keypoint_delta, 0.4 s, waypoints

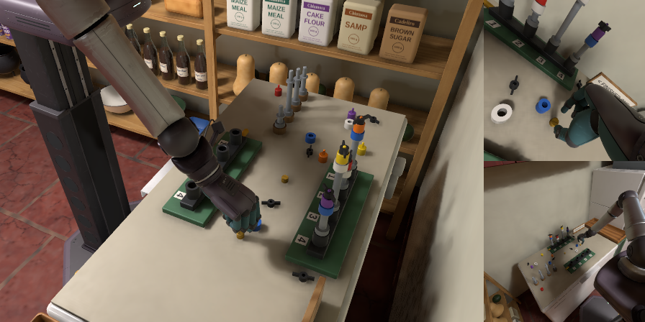R -4 685 580, 3 100 -1, 90 -3 -43, 13, tips 15 27 124, 16 67 125, 6 43 74, -10 40 66, -21 40 59. Base. Camera 739, 0 66 75, 100 0 0

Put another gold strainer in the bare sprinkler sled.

R500517500495500503503500499t500500500i500499500m500500499r500500500l500500500 B500500500
